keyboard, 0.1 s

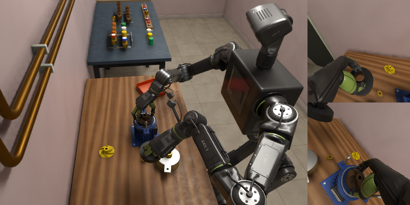R -25 851 857, 1 100 0, -89 1 -46, 65, tips 16 9 125, 24 90 127, 5 89 125, -10 42 56, -22 42 51. L 5 769 602, -33 87 37, 74 0 67, 31, tips 15 -23 124, 23 -68 125, 6 -70 125, -10 -43 56, -22 -42 51. Base. Camera 1772, 1 66 75, 100 -2 0

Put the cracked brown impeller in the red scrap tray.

R> d1 r5 x15 L> x15
